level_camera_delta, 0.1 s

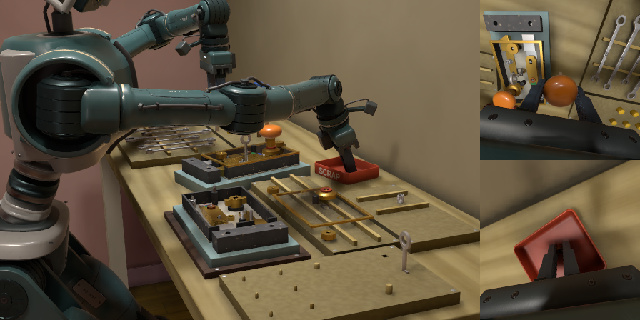R 238 458 1514, 31 92 23, 22 16 -96, 12. L -65 312 1610, -1 100 0, -32 0 95, 51. Base. Camera 460, -1 27 96, 100 3 0

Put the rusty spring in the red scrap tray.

R500500499500500500511 L500499500500500500490
